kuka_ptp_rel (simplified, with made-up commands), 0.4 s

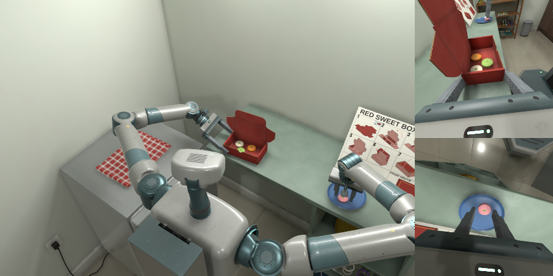R joints 117 56 -118 119 -91 71 -123, 579 -307 37, 24 2 -97, -7 100 0, 50. L joints 90 65 -104 94 150 -54 96, 603 262 19, 7 -85 -53, -100 -9 1, 103. Torso joints 630. Base. Camera -424 -481 1316, 54 47 -70, 58 -81 -9

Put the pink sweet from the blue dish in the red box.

R: PTP_REL {A1 -1.01, A2 0.06, A3 -0.21, A4 0.46, A5 -1.75, A6 -0.61, A7 0.71}
L: GRIP(102.1)
